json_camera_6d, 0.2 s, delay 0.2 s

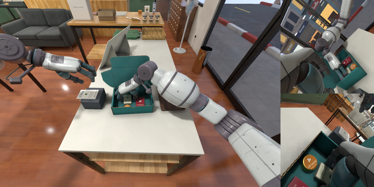R -80 33 714, -1 56 83, -100 4 -4, 59, tips 21 19 153, 30 97 155, 6 100 155. L -264 -68 538, 22 37 90, -96 24 13, 40, tips 22 -28 153, 30 -88 155, 6 -88 154. Base. Head 0 47. Camera 1373, 0 -68 -73
{"right": {"position": [-0.080, 0.033, 0.714], "rotation": [0.059, 0.829, -0.557, -0.998, 0.042, -0.044], "gripper": 0.059, "thumb": [0.021, 0.019, 0.153], "index": [0.030, 0.097, 0.155], "middle": [0.006, 0.100, 0.155]}, "left": {"position": [-0.264, -0.068, 0.538], "rotation": [0.165, 0.898, -0.407, -0.962, 0.238, 0.133], "gripper": 0.040, "thumb": [0.022, -0.028, 0.153], "index": [0.030, -0.088, 0.155], "middle": [0.006, -0.088, 0.154]}, "base": [0.000, 0.000, 0.000], "head": [-0.002, 0.822]}

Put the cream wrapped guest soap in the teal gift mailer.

{"right": {"position": [-0.080, 0.019, 0.700], "rotation": [0.060, 0.829, -0.556, -0.998, 0.042, -0.044], "gripper": 0.059, "thumb": [0.021, 0.018, 0.153], "index": [0.030, 0.098, 0.155], "middle": [0.006, 0.098, 0.154]}, "left": {"position": [-0.264, -0.068, 0.538], "rotation": [0.165, 0.898, -0.407, -0.962, 0.238, 0.134], "gripper": 0.039, "thumb": [0.022, -0.028, 0.153], "index": [0.030, -0.088, 0.155], "middle": [0.006, -0.088, 0.154]}, "base": [0.000, 0.000, 0.000], "head": [-0.004, 0.821]}
